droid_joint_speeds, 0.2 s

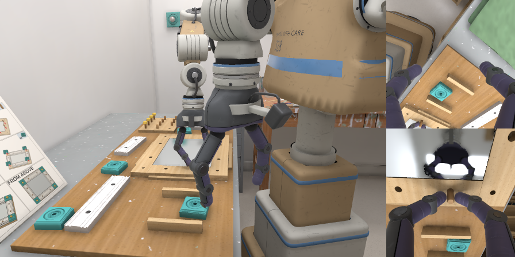R joints 89 -5 -110 82 -62 -1 15, 363 3 55, 4 14 -99, -96 29 0, 10, tips 0 -14 145, 0 13 146. L joints 118 50 -120 114 -75 12 -5, 356 349 170, 0 0 -100, 91 41 0, 80, tips 0 48 146, 0 -48 146. Torso joints 528. Base. Camera 465 691 374, -14 -94 -30, -99 16 -3

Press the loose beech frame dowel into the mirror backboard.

[0.09, 0.03, 0.08, 0.07, -0.08, 0.05, 0.05, 0.89, 0.000, -0.006, 0.002, 0.000, 0.008, 0.000, 0.00, 0.00, 0.00, 0.00, 0.00, 0.00, 0.00, 0.36, 0.000, 0.000, 0.000, 0.000, 0.000, 0.000, 0.000, 0.000, 0.000, 0.00]
